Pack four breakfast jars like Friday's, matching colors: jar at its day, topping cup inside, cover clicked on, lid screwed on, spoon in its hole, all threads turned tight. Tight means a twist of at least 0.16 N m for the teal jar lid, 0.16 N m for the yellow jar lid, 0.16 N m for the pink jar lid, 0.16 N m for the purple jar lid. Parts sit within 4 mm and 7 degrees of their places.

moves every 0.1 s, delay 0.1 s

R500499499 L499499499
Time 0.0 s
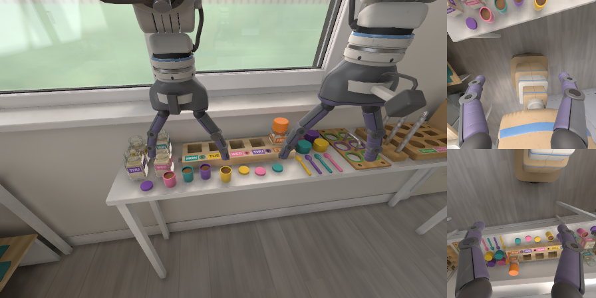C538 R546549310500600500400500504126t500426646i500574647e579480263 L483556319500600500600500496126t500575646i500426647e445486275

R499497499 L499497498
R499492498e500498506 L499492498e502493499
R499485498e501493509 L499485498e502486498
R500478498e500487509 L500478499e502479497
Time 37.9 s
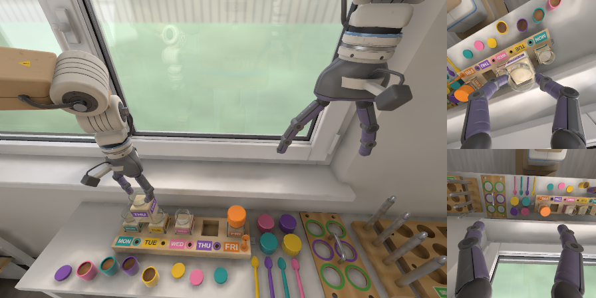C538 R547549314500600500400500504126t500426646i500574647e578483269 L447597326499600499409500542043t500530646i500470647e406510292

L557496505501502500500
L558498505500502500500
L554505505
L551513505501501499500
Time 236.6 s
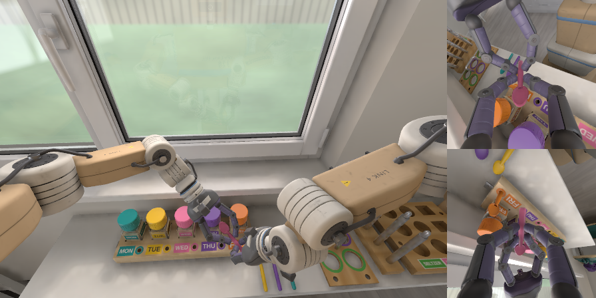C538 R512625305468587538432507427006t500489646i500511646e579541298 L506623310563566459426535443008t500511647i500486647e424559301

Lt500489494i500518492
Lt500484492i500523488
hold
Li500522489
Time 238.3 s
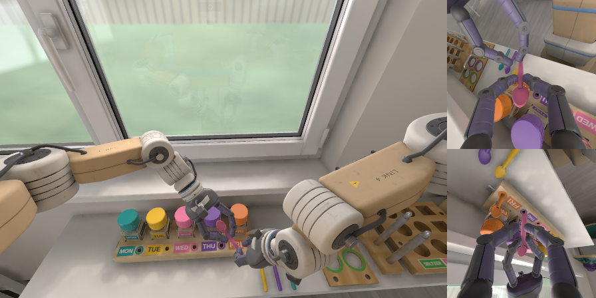C538 R515623303469587538432507427009t500487646i500513646e581539298 L503623311556575466421537452006t500510646i500487646e421556301

R543508490483520498500 L477497501537518525500t500491496i500513495e519460507
R546515497479526496500 L476499502536519527500t500490495i500515493e530460505
R546519501479529494500 L471504503532519528500t500488494i500517492e537461502
R544520501480529493500 L465511504526516526500t500487494i500520491e536469499
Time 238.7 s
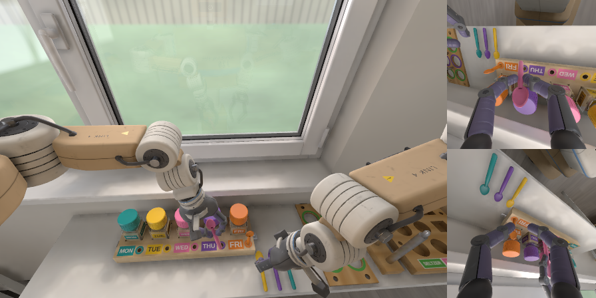C538 R532626299479595525415496447021t500481646i500518646e592538296 L493622313523597501403523490006t500509646i500487646e426541304

R541524501482527492500 L465517505516510517500t500486493i500522490e517487499
R536530500485524492500 L469523504t500487494i500519491
R524532500491517493500 L481521503t500489495i500517493
R514533500495511495500 L491517500500500500500t500494497i500510496
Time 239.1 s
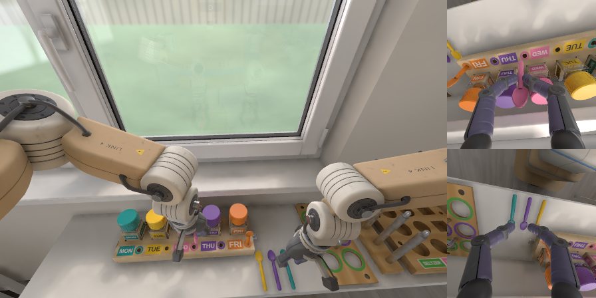C538 R549637300495600505401496483022t500481646i500519646e599542294 L478629316501597524400499508005t500509645i500488646e433535304

R506526499498505497500 L498509498
R502516499 L501502498
R500506499 Li500510496
hold
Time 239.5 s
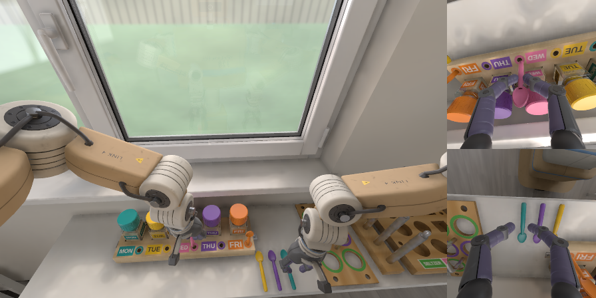C538 R553648299500600500400500494022t500481646i500519646e598550293 L477634316500597524400498508006t500510646i500487646e432538304

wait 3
R500499499
hold
L499500499500500498500
L500500498499500497500
L499500498
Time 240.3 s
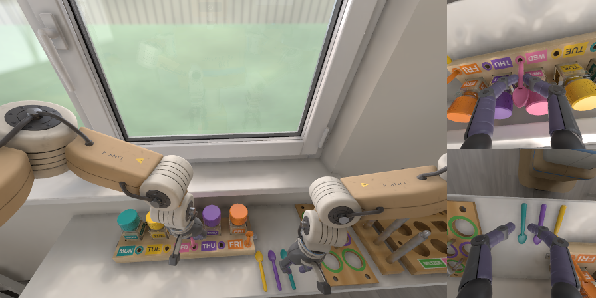C538 R553649299500600501400500493022t500481646i500519646e598550293 L477634316501597523400499508006t500510646i500487646e431539304

hold
hold
hold
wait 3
R498505499 L500502499501500499500
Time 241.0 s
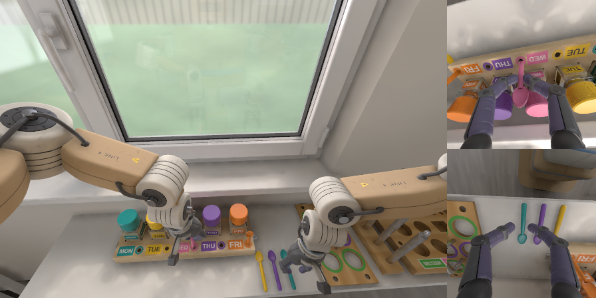C538 R554649299500600501400500493022t500481646i500519646e598550293 L477635316503597523400501508006t500510646i500487646e430539304

R497512500 L500506499
R498518499 L500508499
R498519499e495511500 L499506499
R499516499 L499503499
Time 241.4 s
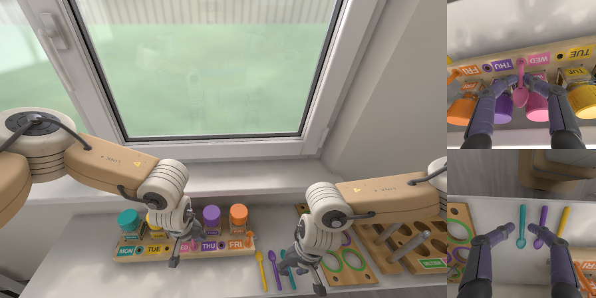C538 R553654300500600500400500493022t500481646i500519646e597554293 L477638316504597523400502508006t500510646i500487646e430541304

R499511499500500500500
hold
R500500499
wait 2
Rt500505500i500496500 L500505499
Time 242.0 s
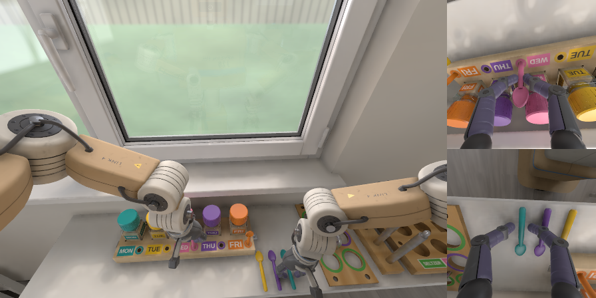C538 R553659300500600500400500493021t500481646i500519646e595557293 L477638316504597523400502508006t500510646i500487646e430542304

L500511499t500494498i500508497
Rt500505500i500496500 L500514499
Rt500505500i500496500 L500512499
Rt500505500i500496500 L499507498t500494498
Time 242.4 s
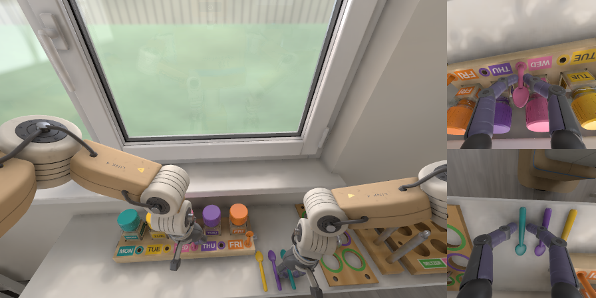C538 R553659300500600500400500493014t500485646i500515646e595557293 L477642316504597523400502508006t500510646i500487646e430545304

Rt500505500i500496500 Li500507497
Rt500505500i500498500 L499500499t500493497i500509496
Rt500504498i500494498 Li500511496
Rt500508496i500487494 Lt500492496i500513495
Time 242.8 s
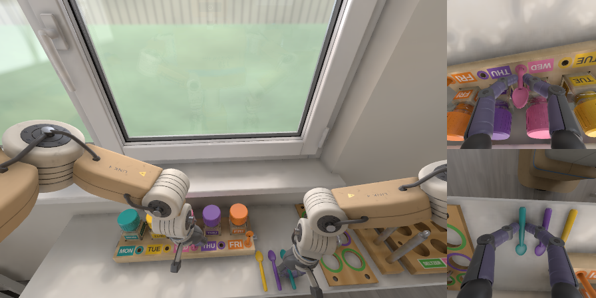C538 R553658300500600500400500493008t500489647i500513647e595556293 L477644316504597523400502508006t500510646i500487646e430546304

Rt500511494i500482491 Lt500491496i500515494
R499498499t500509495i500484493 Lt500493497i500512496
R499489499t500508497i500487495 Lt500498499i500504499
R497477499t500507497i500489496 L499499498t500501500i500499500
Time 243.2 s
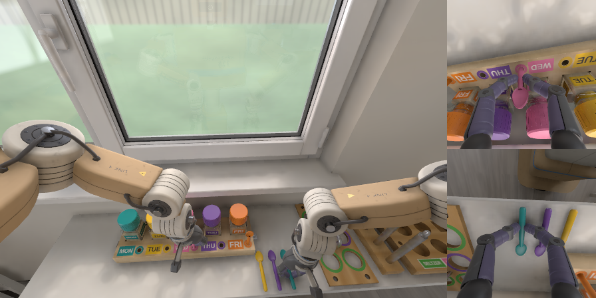C538 R553659300500600500400500493005t500490645i500511646e595557293 L477644316504597523400502508005t500509645i500487646e430546304

R491463500i500490496 L499494493t500503500i500497500
R485454501t500506498i500491497 L499487488499499498500t500505500i500495500
R478450503501497501500 L503476487493495492500t500520500i500483500
R474453503503493503500i500492497e488468505 L508470491485491486500t500518500i500486500e468484498
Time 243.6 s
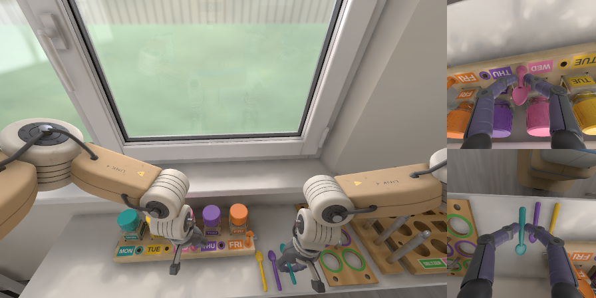C538 R549646300500600501400500493006t500489646i500512646e595548294 L477642314505597523400503508012t500513646i500484646e429545304

R467460504508485505500t500505498 L514468501477487481500t500512500i500490500
R460469504513478507500 L520468509472484477500
R454479504518471508500 L522468515468483476500
R452487505521468508500 L522470516467484478500
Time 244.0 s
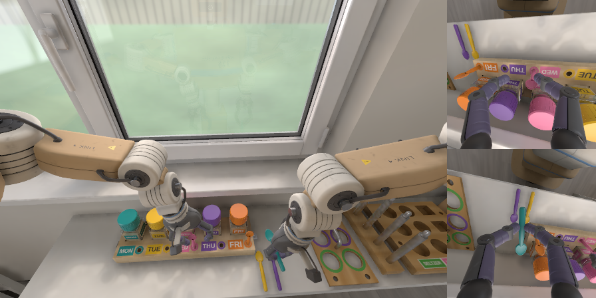C538 R536629302492599510404495474006t500489646i500512646e589538296 L483630313527596498404526486043t500530646i500471646e416541302

R454491505523468507500 L521471515466485480500
R459494504522471505500 L520474512468487482500
R470496502517479503500 L516480508476491487500
R481497500512487502500e491504501 L511487504484494492500
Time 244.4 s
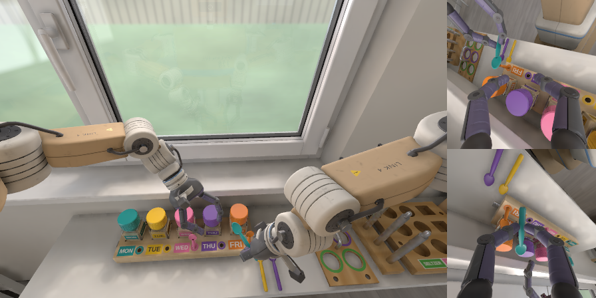C538 R518625305474591532424501435006t500489646i500512646e582539298 L492618318556576467420537452043t500530646i500470646e417546302

R492498499506494501500 L506493501492497496500
hold
R500499499
R500499499500500501500
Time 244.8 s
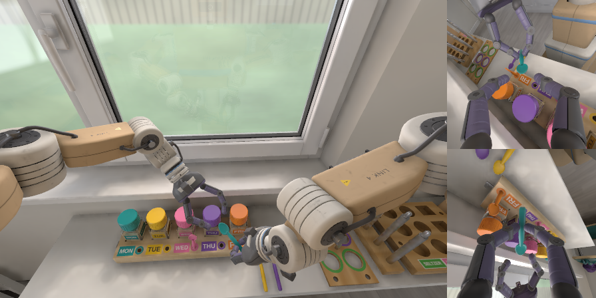C538 R512625305469587538433508426006t500489646i500512646e578540298 L495615320563566459426535442043t500530646i500470646e421548303

hold
hold
hold
hold
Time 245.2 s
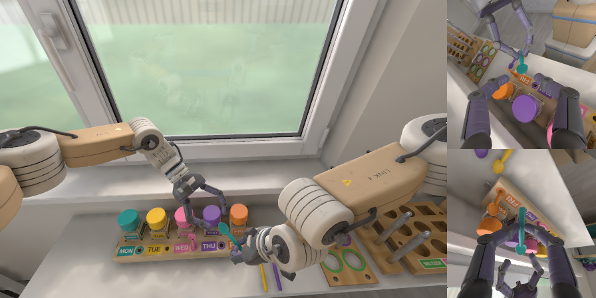C538 R512625306468587538433507426006t500489646i500512646e579540298 L495615320563566459426535443043t500530646i500470646e421548303

hold
hold
hold
L507504492t500497500i500503500
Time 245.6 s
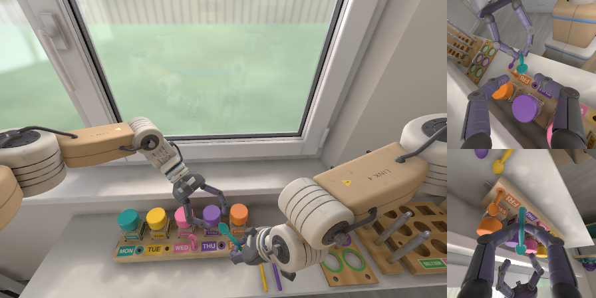C538 R512625306468587538433507426006t500489646i500512646e579540298 L495615320563566459426535443043t500530646i500470646e421548303

L514509486t500495500i500505500
L520514480
L522516478t500496500i500504500
L519512482t500496500i500504500
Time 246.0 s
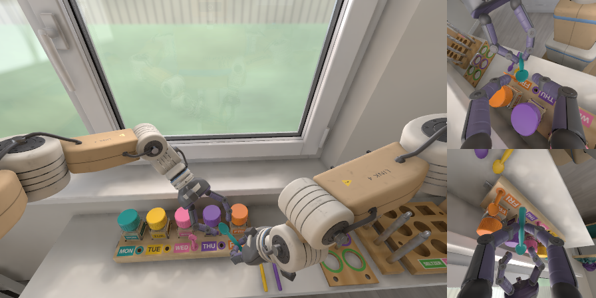C538 R512625306468587538433507426006t500489646i500512646e579540298 L500619315563566459426535443035t500526646i500474646e421552302

L513508488500500500500t500496500i500504500
L506503494t500496500i500504500
Lt500496500i500504500
Lt500496500i500504500
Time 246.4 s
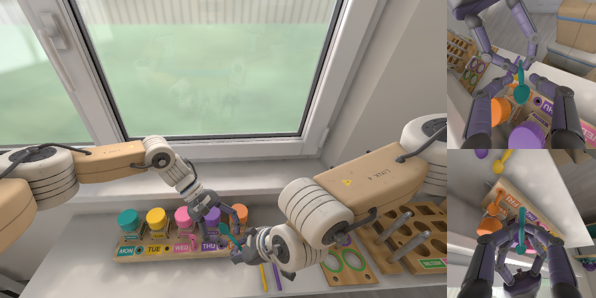C538 R512625306468587538433507426006t500489646i500512646e579540298 L506623311563566459426535443026t500521646i500479646e423556302

Lt500496500i500504500
Lt500496500i500504500
Lt500496500i500504500
Lt500496500i500504500
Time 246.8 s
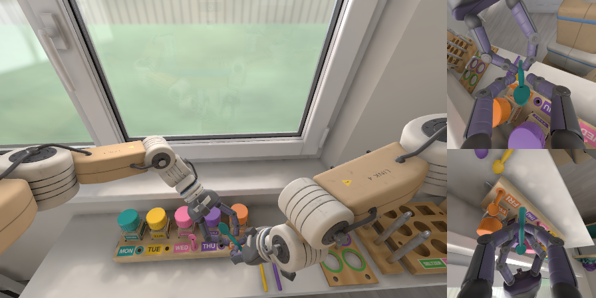C538 R512625306468587538433507426006t500489646i500512646e579540298 L506623311563566459426535443016t500516646i500483646e423556302

Lt500496500i500504500
Lt500496500i500504500
Lt500501500i500501500
Lt500495497i500509496
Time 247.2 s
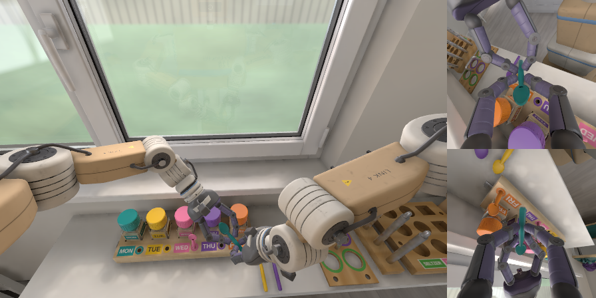C538 R512625306468587538433507426006t500489646i500512646e579540298 L506623311563566459426535443009t500512646i500487647e423556302

Lt500488495i500517492
L500499498t500484493i500522489
hold
Rt500504499i500494498 Li500522489
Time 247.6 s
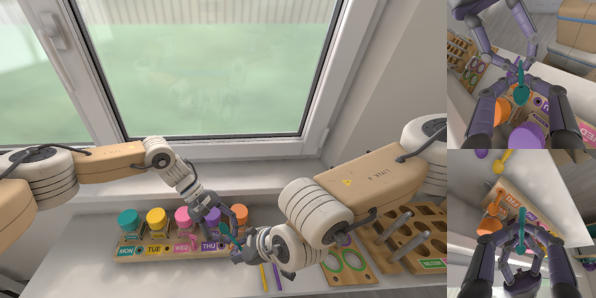C538 R512625306468587538433507426006t500489646i500512646e579540298 L506623311563566459426535443006t500511645i500488646e423556302

Rt500501499i500498499 L499498499
R502497497t500499500i500501500 L497498499501500501500
R508493491t500497500i500503500 L486497499507502503500
R517491485498503499500t500495500i500505500 L473496499514505506500e479483500
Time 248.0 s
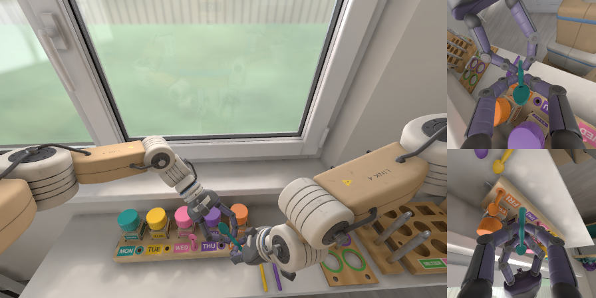C538 R512625305468587538433507426007t500489646i500512646e579540298 L505623311563566459426535443005t500510645i500488646e423556302

R527496483491511499500t500493500i500506500 L458496499520508510500e470475497
R537504484483520498500 L448496500525510513500e467469496
R541514491478528496500 L443497500526512515500
R539521497476532493500 L444496500526513516500
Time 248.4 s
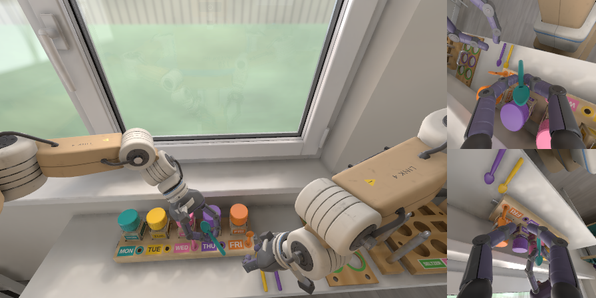C538 R523624300474591531423500436019t500482646i500518646e585537297 L490622311550582473417538460005t500510645i500488646e411547300

R537528500476535491500t500499500 L443497500525514518500
R533532500480532490500 L444497500524514519500
R525537499485525492500 L442498499523515520500
R517538499491516494500 L443499499522515521500e489482493
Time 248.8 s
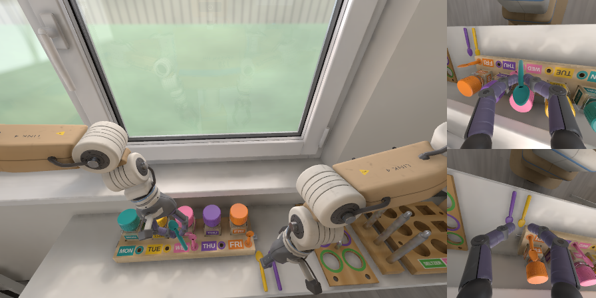C538 R538635299494599508403496478022t500481646i500519646e590541296 L466622312526596498404526489005t500510645i500488646e400537296

R508529499496507497500 L445504500518512518500e489489492
R503519500 L449511500513509515500e484502491
R500509499 L456519500507505509500e479513488
R500502499501500500500 L465523500
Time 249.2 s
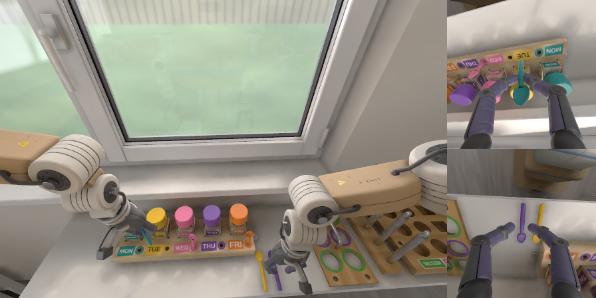C538 R543648299500600500400500493022t500480646i500519646e588550296 L443624313504598521400502509005t500510645i500488646e393534292

L480523500
L493517499500500501500
R501498499500500500500 L500509499
L502502499
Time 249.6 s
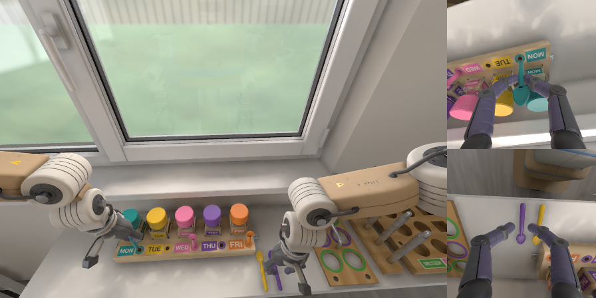C538 R543649299500600500400500493022t500480646i500519646e589551296 L433633313501597523401498511005t500510645i500488646e387540288

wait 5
R501499499
hold
L502498499
hold
